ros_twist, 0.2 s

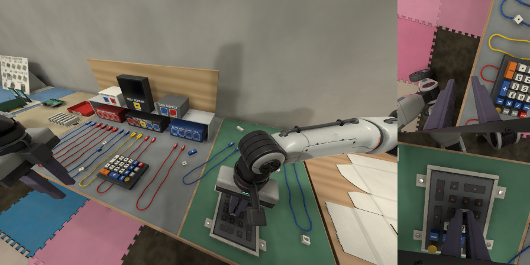R 302 -144 46, 1 0 -100, 46 89 0, 7. L 397 336 126, 0 0 -100, 100 -9 0, 29. Base. Head -8 39. Camera 153 -12 481, 77 -11 -63, -14 -99 0

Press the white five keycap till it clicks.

right_twist: {linear: {x: 0.000, y: 0.000, z: -0.008}, angular: {x: 0.00, y: 0.00, z: 0.00}}
right_gripper: {position: 0.008}
left_twist: {linear: {x: 0.000, y: 0.000, z: 0.000}, angular: {x: 0.00, y: 0.00, z: 0.00}}
left_gripper: {position: 0.029}
cmd_vel: {linear: {x: 0.000, y: 0.000}, angular: {z: 0.00}}
head: {pan: 0.00, tilt: 0.00}
